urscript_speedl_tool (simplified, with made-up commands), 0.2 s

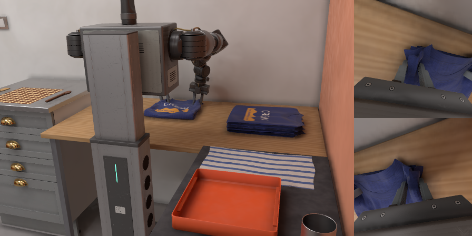R 99 611 2009, -14 98 12, 94 17 -31, 31. L -93 612 2072, 19 98 1, 94 -17 -30, 29. Base. Camera 628, -1 33 94, 100 4 0

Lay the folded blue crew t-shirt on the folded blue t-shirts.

right: speedl(in_tool([0.001, -0.010, 0.002, 0.12, -0.03, 0.02]), a=5)
right: rq_move(193)
left: speedl(in_tool([0.001, 0.007, 0.001, -0.09, 0.03, 0.00]), a=5)
left: rq_move(196)
set_base([0.000, 0.000, 0.00])
